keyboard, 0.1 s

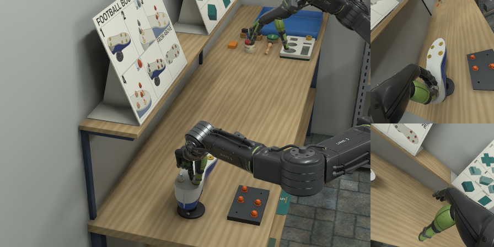R 273 714 1780, 0 100 0, -92 0 39, 96, tips 15 -12 123, 21 106 124, 4 106 125, -13 107 122, -28 104 102. L 28 931 1326, -1 100 -1, 23 -1 -97, 8, tips 16 -35 124, 23 -57 125, 6 -59 124, -10 -42 56, -22 -42 51. Base. Camera 1074, 0 49 87, 100 0 0

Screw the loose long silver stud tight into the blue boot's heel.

L> f1 s1 e11 x8
